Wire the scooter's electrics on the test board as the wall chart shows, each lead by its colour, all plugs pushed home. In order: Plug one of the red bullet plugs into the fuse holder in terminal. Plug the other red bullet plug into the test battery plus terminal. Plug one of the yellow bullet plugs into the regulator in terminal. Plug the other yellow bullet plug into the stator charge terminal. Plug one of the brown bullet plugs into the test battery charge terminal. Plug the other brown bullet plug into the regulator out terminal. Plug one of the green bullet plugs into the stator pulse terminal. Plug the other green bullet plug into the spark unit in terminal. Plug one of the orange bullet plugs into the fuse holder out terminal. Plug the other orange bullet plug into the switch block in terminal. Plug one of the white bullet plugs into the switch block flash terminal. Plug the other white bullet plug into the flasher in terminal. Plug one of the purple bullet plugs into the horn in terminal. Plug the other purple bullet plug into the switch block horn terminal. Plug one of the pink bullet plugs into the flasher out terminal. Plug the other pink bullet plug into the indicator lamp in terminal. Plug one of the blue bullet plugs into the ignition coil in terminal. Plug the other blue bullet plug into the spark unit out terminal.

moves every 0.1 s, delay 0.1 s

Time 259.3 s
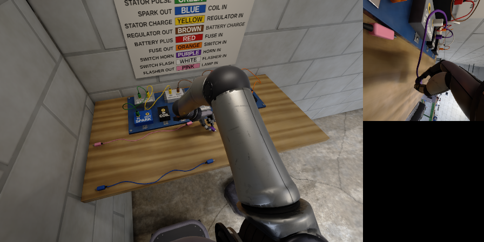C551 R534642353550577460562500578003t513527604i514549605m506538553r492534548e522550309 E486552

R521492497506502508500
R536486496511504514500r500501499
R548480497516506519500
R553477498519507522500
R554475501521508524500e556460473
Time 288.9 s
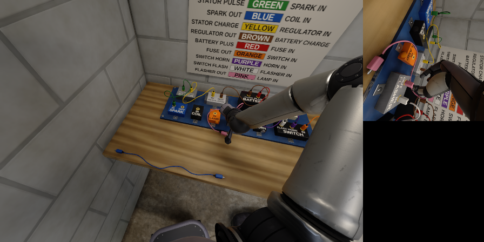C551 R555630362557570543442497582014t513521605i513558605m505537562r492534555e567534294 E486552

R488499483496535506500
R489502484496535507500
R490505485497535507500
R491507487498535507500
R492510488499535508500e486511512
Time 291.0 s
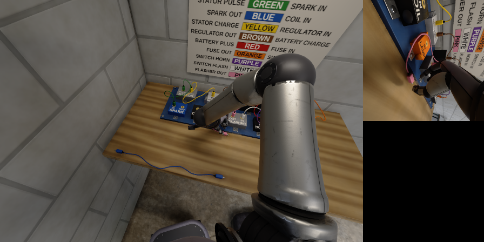C551 R548644350550584478541500591014t513521605i513558605m505537562r492534555e546542307 E486552

R499511499
hold
R498504496
R497503495
R497504495
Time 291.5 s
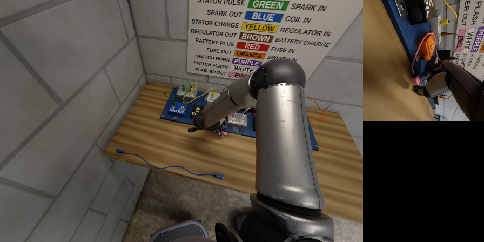C551 R548648350550584478540500591014t513521605i513558605m505537562r492534555e545546309 E486552

R498505497
R499506498
R499507498
R500508498
hold
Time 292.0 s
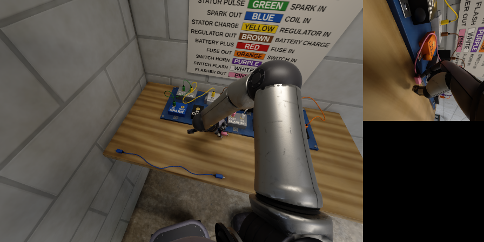C551 R547649350550584479540499591014t513521605i512559605m505537562r492534555e544547310 E486552

hold
Ri501498500
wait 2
R500495498
R501483498
R501472499498501501500
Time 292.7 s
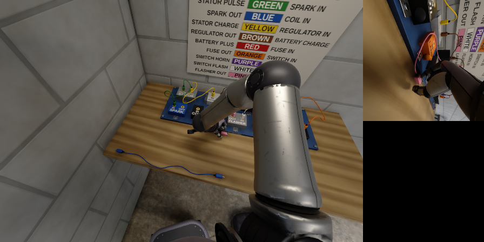C551 R547649350550584480540498591015t513521605i512559605m505537562r492534555e544547310 E486552

R501465499
R500471498
Ri500501500
hold
hold
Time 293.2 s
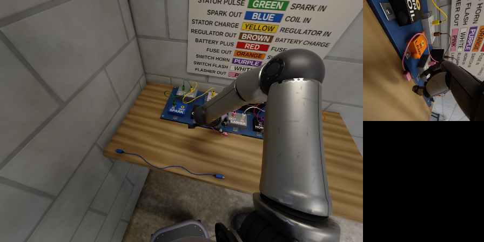C551 R548639349549584478541500591014t513521605i513558605m505537562r492534555e547539306 E486552

hold
hold
R499499499500501500500
hold
hold
R499499499500501499500
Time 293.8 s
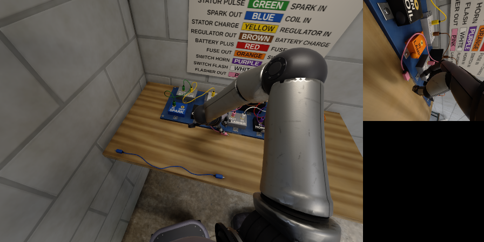C551 R548638349549584477542500591014t513521605i513558605m505537562r492534555e547539306 E486552

hold
hold
hold
R500508502
R501516503
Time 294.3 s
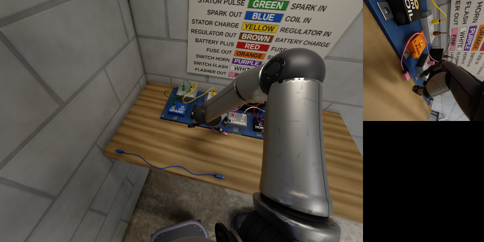C551 R548638349549584477542500591014t513521605i513558605m505537562r492534555e547539306 E486552

R501521504
R501521503
R500518502
R500514500
R499509498
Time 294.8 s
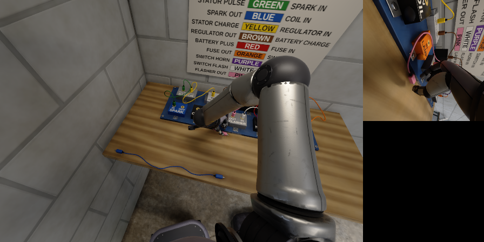C551 R548645350550584476543500590014t513521605i513558605m505537562r492534555e545545308 E486552

R498505496
R498503495
R497503495
R498504496
R498506497
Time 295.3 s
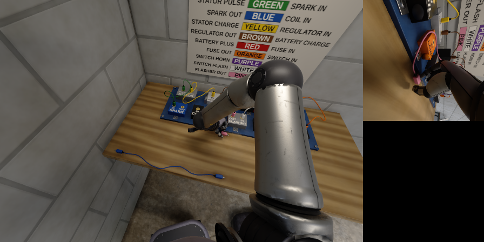C551 R548648350550584477543500591014t513521605i513559605m505537562r492534555e544546309 E486552

R499507498i500499500
R499507498i500498500
Ri501497500
R500504500
hold
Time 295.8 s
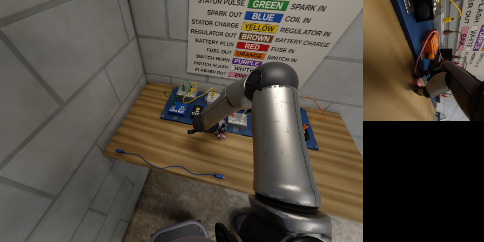C551 R548650349550584477542500591014t513521605i513557605m505537562r492534555e544548310 E486552

Ri500502501
hold
Ri500503501
Ri500503500
R498501500
R496501500
Ri500504500
R497501501
